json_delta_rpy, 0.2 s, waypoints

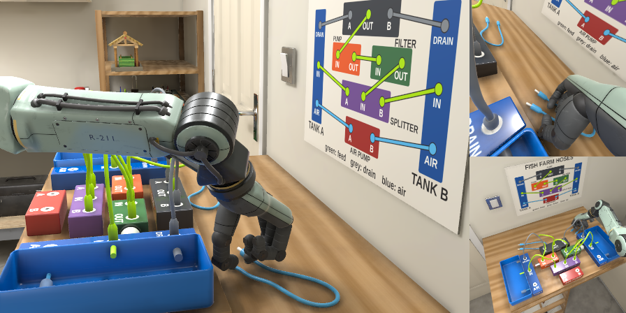R 799 -150 13, -15 8 -99, 88 46 -10, 6, tips 22 38 129, 24 74 130, 8 53 90, -14 48 80. Base. Camera 631 -834 371, 22 94 -25, 97 -23 0

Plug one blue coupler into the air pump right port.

{"arm": {"position": {"x": 0.1, "y": 0.0, "z": -10.1}, "rotation": {"roll": 0.1, "pitch": 0.1, "yaw": 0.1}, "thumb": {"thumb_x": -0.5, "thumb_y": -0.5, "thumb_z": 0.4}, "index": {"index_x": 0.0, "index_y": -0.1, "index_z": 0.0}, "middle": {"middle_x": 0.0, "middle_y": 0.0, "middle_z": 0.1}, "ring": {"ring_x": 0.0, "ring_y": 0.0, "ring_z": 0.1}}}
